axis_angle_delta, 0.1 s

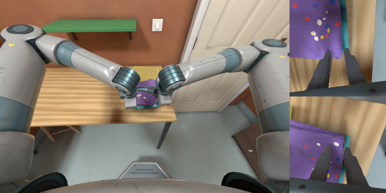R 492 -76 116, 40 5 -92, -91 -10 -40, 28. L 476 68 116, 39 4 -92, -91 -10 -39, 28. Base. Head 0 49. Camera 133 0 555, 66 0 -75, 0 -100 0

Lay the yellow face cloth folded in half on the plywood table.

right position: -0.7 -0.1 1.3; rotation: -0.12 0.99 -0.01 6.1
left position: -0.7 0.0 1.2; rotation: -0.08 1.00 0.00 6.1
base: 0.0 0.0 0.0
head: -0.1 0.0
